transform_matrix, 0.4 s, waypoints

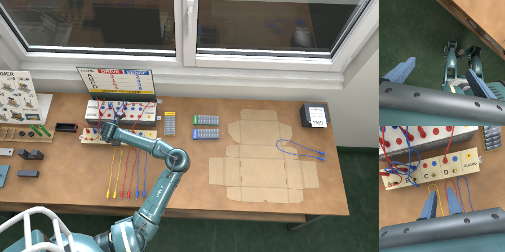R 518 -272 927, 26 -11 -96, -36 -93 1, 23. L 225 271 1116, 0 0 -100, 0 -100 0, 110. Base. Camera -117 -360 2196, 42 -16 -89, -34 -94 1
right matrix: 0.898 -0.355 0.259 0.518 -0.339 -0.935 -0.107 -0.272 0.280 0.009 -0.960 0.927; gripper: 0.023
left matrix: 1.000 0.000 0.000 0.225 0.000 -1.000 0.000 0.271 0.000 0.000 -1.000 1.116; gripper: 0.110
base: 0.000 0.000 0.000

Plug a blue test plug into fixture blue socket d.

right matrix: 0.925 -0.335 -0.178 0.420 -0.331 -0.942 0.054 -0.277 -0.185 0.009 -0.983 0.886
left matrix: 1.000 0.000 0.000 0.226 0.000 -1.000 0.000 0.271 0.000 0.000 -1.000 1.116
